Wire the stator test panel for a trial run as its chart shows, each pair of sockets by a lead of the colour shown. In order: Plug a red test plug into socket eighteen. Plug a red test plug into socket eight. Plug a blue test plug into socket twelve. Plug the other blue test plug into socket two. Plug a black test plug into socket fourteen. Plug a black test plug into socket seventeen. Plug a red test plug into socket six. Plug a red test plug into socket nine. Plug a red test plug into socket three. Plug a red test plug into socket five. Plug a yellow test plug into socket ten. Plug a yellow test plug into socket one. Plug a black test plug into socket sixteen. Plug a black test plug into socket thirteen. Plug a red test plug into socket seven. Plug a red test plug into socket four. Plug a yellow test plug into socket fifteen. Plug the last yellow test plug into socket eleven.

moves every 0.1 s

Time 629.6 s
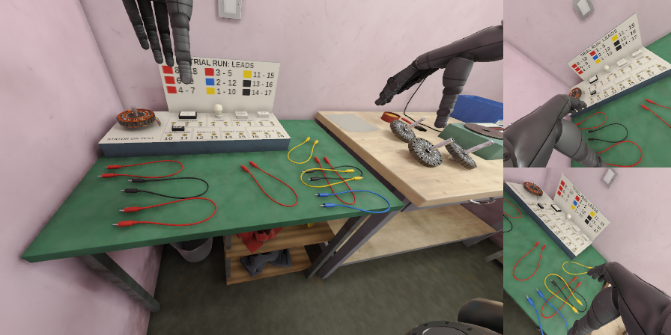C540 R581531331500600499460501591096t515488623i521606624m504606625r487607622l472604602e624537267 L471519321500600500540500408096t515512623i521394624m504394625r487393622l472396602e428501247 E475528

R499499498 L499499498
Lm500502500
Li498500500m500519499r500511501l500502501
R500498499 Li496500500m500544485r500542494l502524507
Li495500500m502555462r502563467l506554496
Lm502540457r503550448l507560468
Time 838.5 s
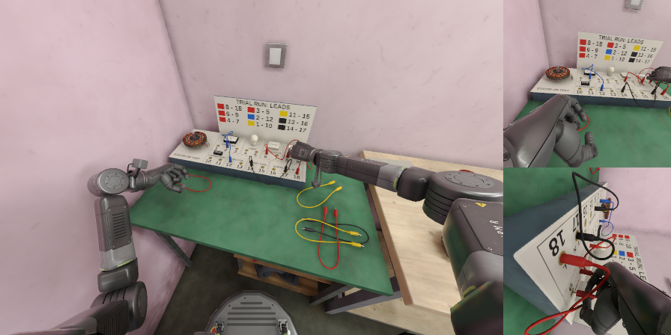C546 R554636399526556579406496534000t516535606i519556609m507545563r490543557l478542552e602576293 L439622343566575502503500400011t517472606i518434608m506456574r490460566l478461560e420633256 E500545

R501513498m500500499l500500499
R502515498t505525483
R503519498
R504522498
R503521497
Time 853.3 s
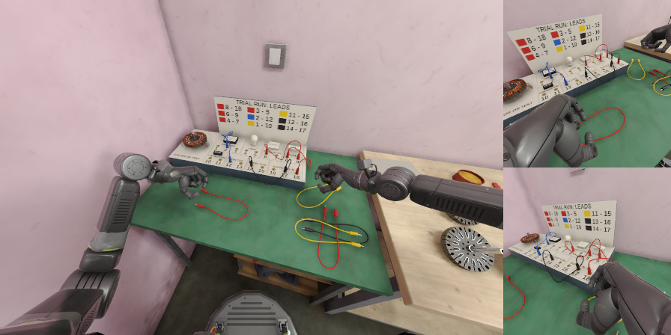C546 R555623342433574503504500600012t517528607i517566607m506543574r490540566l479539559e629558257 L452623335543587477461495408011t517472606i518434608m506457574r490460566l479461560e403624262 E500545

L466493517500473486500
L468496516501474486500
L475499512502478488500e510512482
L482502508502483491500e512511485
L491503504501491496500
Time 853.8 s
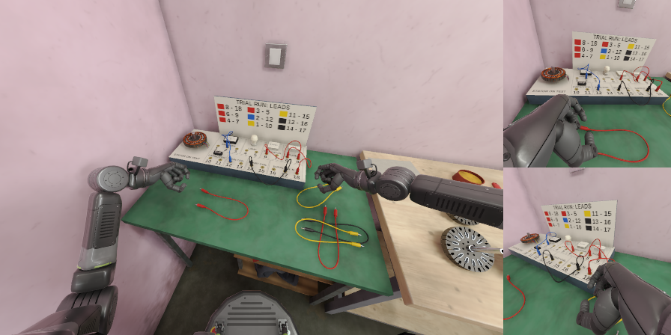C546 R555623342433574503504500600012t517528607i517566607m506543574r490540566l479539559e629558258 L440622343566575500500500400011t517472606i518434608m506457574r490460566l479461560e406629254 E500545

hold
L499501500
L500501500500500500500
hold
hold
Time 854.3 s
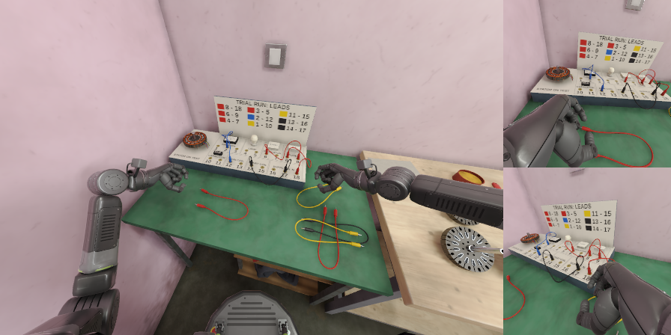C546 R555623342433574503504500600012t517528607i517566607m506543574r490540566l479539559e629558258 L439623344567574502503500400011t517472606i518434608m506457574r490460566l479461560e407630253 E500545

L500499499
B500500506
B500501520
B500502538
B500502552
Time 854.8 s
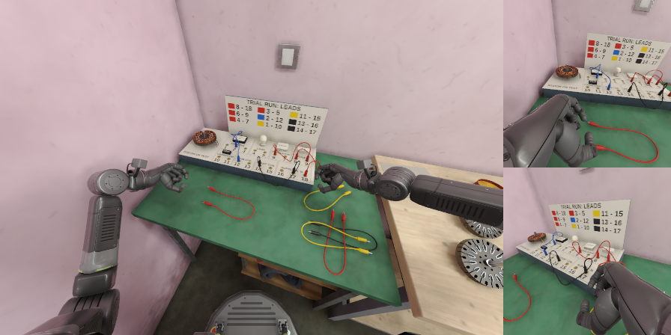C546 R555623342433574503504500600012t517528607i517566607m506543574r490540566l479539559e630558255 L439622344567574502503500400011t517472606i518434608m506457574r490460566l479461560e407630255 E500545

B501502558
B501502556
B500502544
B500501529
hold
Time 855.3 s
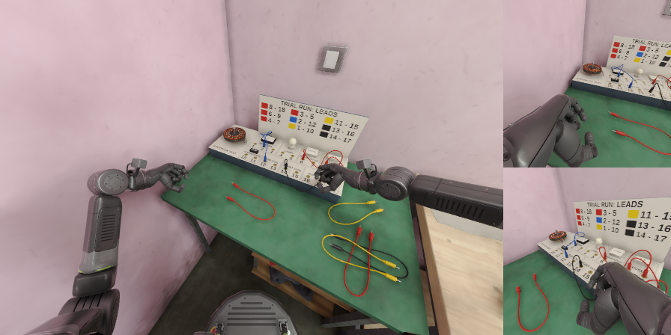C546 R555623342433575503504500600012t517528607i517566607m506543574r490540566l479539559e630558257 L439623344567574502503500400011t517472606i518434608m506457574r490460566l479461560e407630253 E500545

L500499499
hold
hold
hold
R493500501500503499500
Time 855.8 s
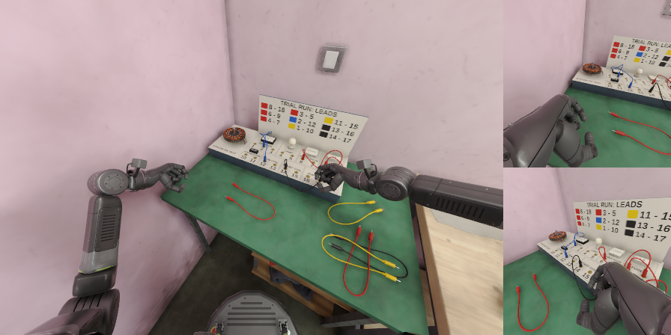C546 R555623342433574503504500600012t517528607i517566607m506543574r490540566l479539559e629558258 L439623344567574502503500400011t517472606i518434608m506457574r490460566l479461560e407630253 E500545

R487501502499506498500
R481501504500509497500
R472502508500511497500
R460504512500512497500
R449507515500512497500
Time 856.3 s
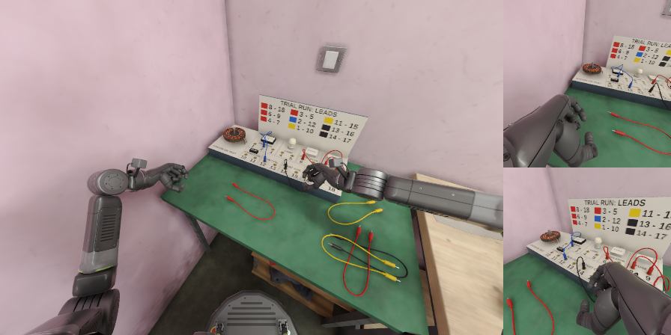C546 R542625346439578513520500598012t517528607i517566607m506543574r490540566l479539559e626565265 L439622344567574502503500400011t517472606i518434608m506457574r490460566l479461560e407630253 E500545

R443509517500513497500
R440511517499513497500e456526554
R440512517499513497500e448524553
R441514516499513497500e442523549
R442516516499513497500e437523543
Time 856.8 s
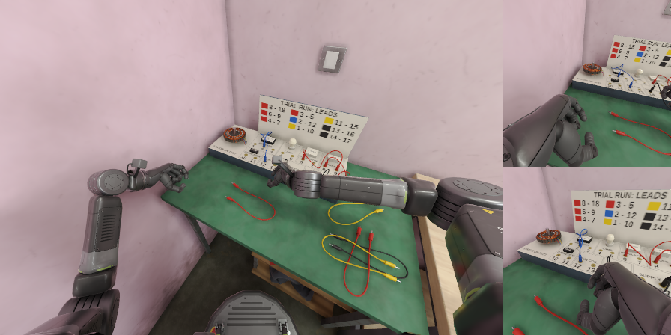C546 R513631355446581524541500591012t517528607i517566607m506543574r490540566l479539559e604578290 L439623344567574502503500400011t517472606i518434608m506457574r490460566l479461560e407630252 E500545

R443518516499513497500e433522537
R443520515499512497500e429521530
R445524514499512497500e427521522
R449527513498513497500e428520514
R460529510498513497500e436519506
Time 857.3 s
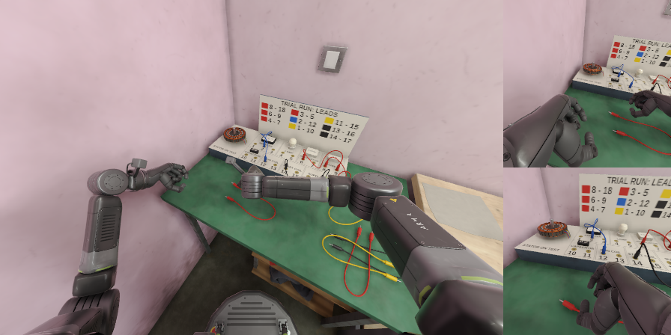C546 R487643363457584532559500580012t517528607i517566607m506543574r490540566l479539559e570588304 L439623344567574502503500400011t517472606i518434608m506457574r490460566l479461560e407630252 E500545

R470528507498512497500e445517500
R484522503498512497500e459513497
R493516501498512498500e470509496
R499510500
R500505500500503500500
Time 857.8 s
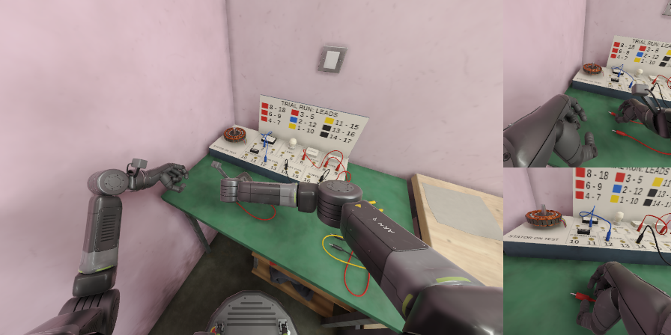C546 R481653365466587536572500569012t517528607i517566607m506543574r490540566l479539559e551594303 L439623344567574502503500400011t517472606i518434608m506457574r490460566l479461560e408630252 E500545

hold
hold
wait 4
R502498499
hold
hold
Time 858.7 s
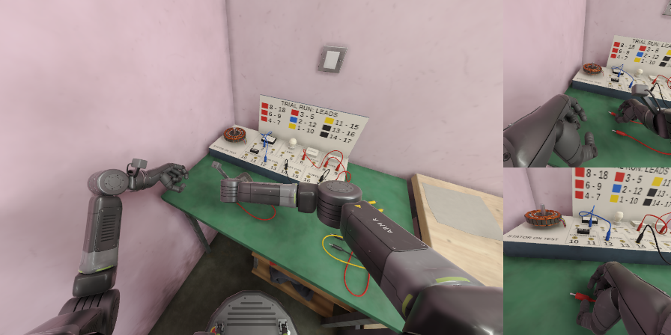C546 R481653365465587536572500569012t517528607i517566607m506543574r490540566l479539559e551595303 L439623344567574502503500400011t517472606i518434608m506457574r490460566l479461560e407630252 E500545

R501499499
hold
R501504500500498500500
R501510501500496500500
R502513501500496500500
R501511500t500501500
R501507499t500505500i500496501
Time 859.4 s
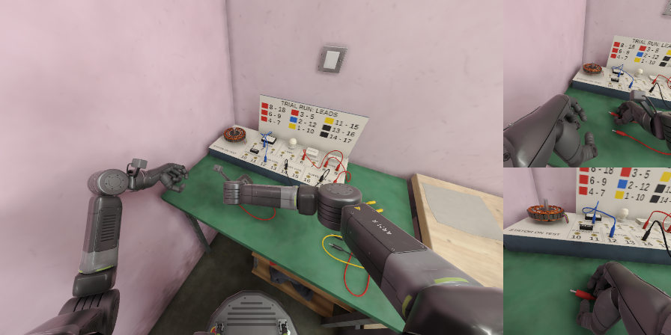C546 R481658366464587534569500572012t517528607i517566607m506543574r490540566l479539559e552596302 L439623344567574502503500400011t517472606i518434608m506457574r490460566l479461560e407630252 E500545

R500503499
R501501499i500495500
Ri501495500
R501502499t500501500i501495500
Rt500502500i501495500
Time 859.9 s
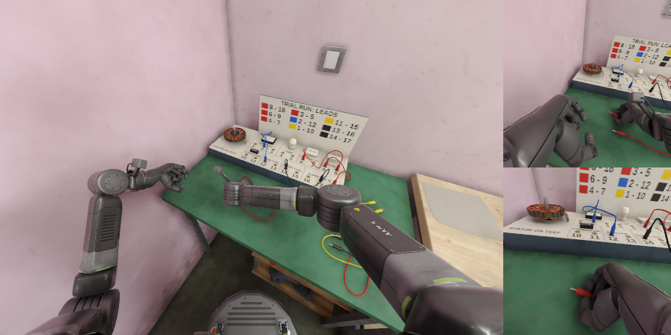C546 R481659366464587535569500572004t518533606i518560608m506543574r490540566l479539559e551597302 L439623344567574502503500400011t517472606i518434608m506457574r490460566l479461560e407630253 E500545

R501502499i500495500
Ri500497500
R501502499500500500500t500502498i501496498r500500499
Rt500507496i501493496m500500497r500500497l500501498
Rt500510495i501491495l501500497
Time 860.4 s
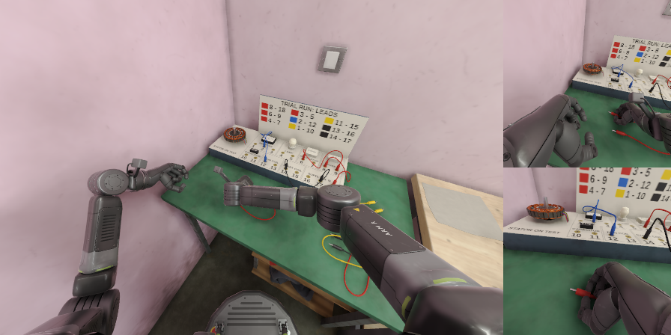C546 R481659366464587535569500572001t518534605i519556607m506543573r490540565l479539559e551597302 L439623344567574502503500400011t517472606i518434608m506457574r490460566l479461560e407630253 E500545

Rm500500497r500500497l501500497
R501497498m500500497r500500497l501500497
R501492498m500500497r500500497
R501485500i502491496m500500497r500500497l500500498e503491505
R502478501500499499500t501506498i501494497m500500497r500500497l500500498
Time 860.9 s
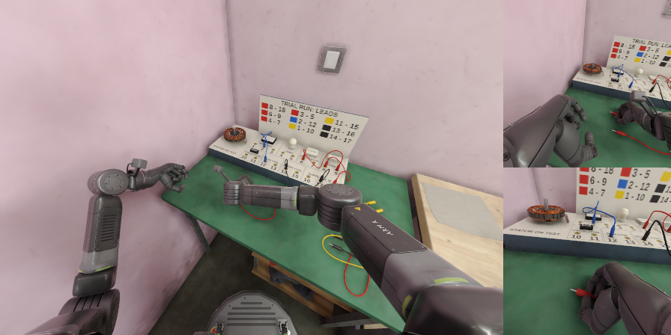C546 R481656366464587535569500572000t517535606i519556607m506543568r491540560l479539554e552596303 L439623344567574502503500400011t517472606i518434608m506457574r490460566l479461560e407630252 E500545

R504472502497494496500t501504499i501496498m500500497l500501498
R506466504494489492500m500500497r500501498
R508464507491484488500m500501498l500501499
R510465510489480484500t500504498r499501499l500501499e505464513
R513467513489478482500e502463512
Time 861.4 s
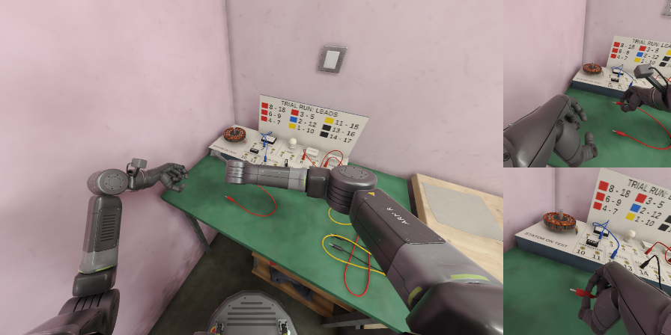C546 R484641368473595518553499585001t518534606i519556608m506544564r490541557l479541552e556583308 L439622344567574502503500400011t517472606i518434608m506457574r490460566l479461560e407630252 E500545

R515469515490477481500e501465509
R518473517492477480500r500502499l500501500
R520476519494477479500
R521480521496477478500t501505498i501495498m500501499
R523482522497477478500t501506497i501494497
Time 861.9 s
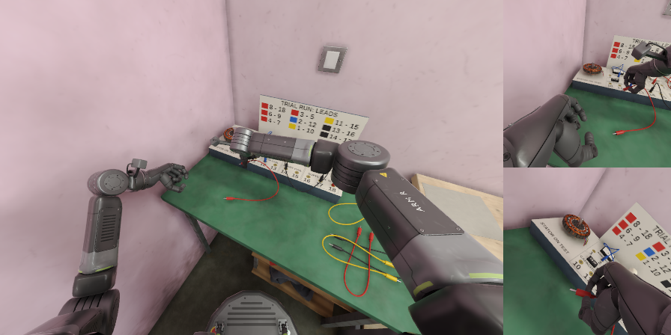C546 R494629377505600500516500599001t517534606i519556608m506545564r490543556l478542552e555569311 L439623343567574502503500400011t517472606i518434608m506457574r490460566l479461560e407630252 E500545

R523485523499477478500t501507497i501493497l500500499
R524487524501477478500t501508496i501493496
R525489525502477478500t501509496i501492496
R525491525504477479500i501491495
R524493525506477479500e502493501
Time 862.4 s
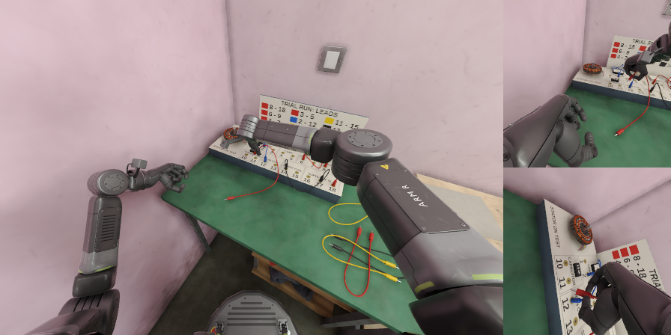C546 R507623390539592509477500597001t518535606i519556608m506545563r490543556l478542551e554564312 L439623343567574502503500400011t517472606i518434608m506457574r490460566l479461560e407630252 E500545

R525495524508477479500e506493501
R525496525509477480500
R525497525511477481500
R523499526512477482500
R523502526513477483500
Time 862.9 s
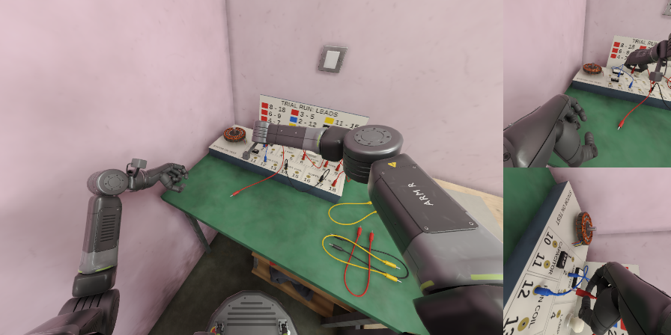C546 R519621404558570542441500581001t518535606i519556608m506545563r490543556l478542551e559562311 L439623343567574502503500400011t517472606i518434608m506457574r490460566l479461560e407630252 E500545

R522507525515478484500
R521512523516479486500
R515519517514481489500
R511522511510485492500
R505520504506492496500
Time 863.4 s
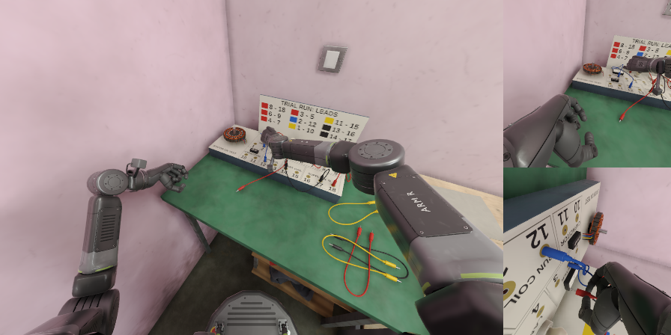C546 R527628415551545573418501557001t518535606i519556608m506545563r490543556l478542551e565571310 L439623343567574502503500400011t517472606i518434608m506457574r490460566l479461560e407630252 E500545

R503513501t501508497i502493496r500501499
R501506500t500505498i501495497m500500499
R500501499i501496498
Rm501500500
R501499499m500500501r500499501l501500501
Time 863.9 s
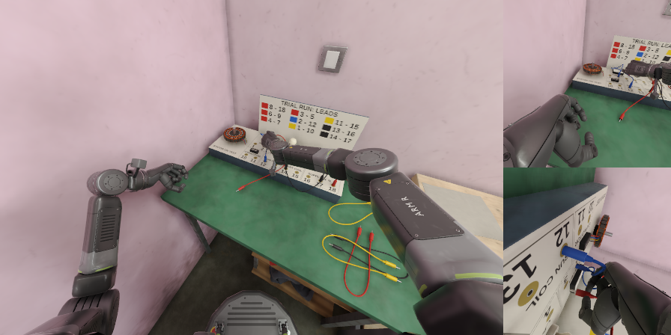C546 R527631416550542576417500555001t517535606i519556608m506545562r490543556l478542551e564575309 L439623343567574502503500400011t517472606i518434608m506457574r490460566l479461560e407630252 E500545

hold
R501499499
hold
R500501499499500503500
R500504500497500508500
R500507500497500509500
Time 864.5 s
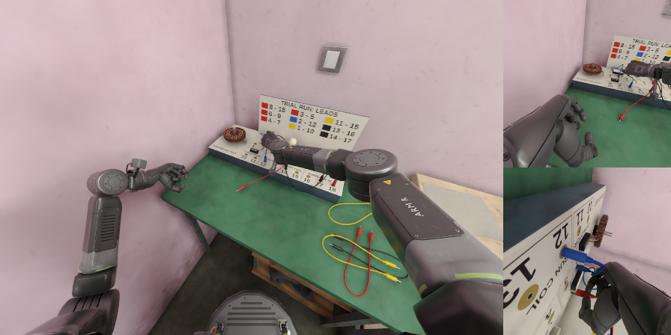C546 R527632416548546575417497555001t517535606i519556608m506545563r490543557l479542551e565575309 L439623343567574502503500400011t517472606i518434608m506457574r490460566l479461560e407630252 E500545

R500508499
R500506499500500502500e496504500
R500503499
R501501499498499502500
R501501499494499504500i501494497
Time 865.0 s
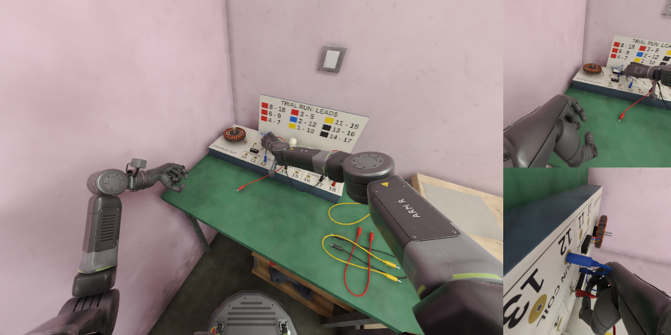C546 R527635416545550574417494555001t517535606i519556608m506545563r490543557l479542551e564577309 L439622343567574502503500400011t517472606i518434608m506457574r490460566l479461560e407630252 E500545

R502500500493500504500t501506498
Rt501507497i501493496
R501500499t501506498i501494497r499501499l500500499
Rt501507497i501493496
Rt501508497i501492496m500500499
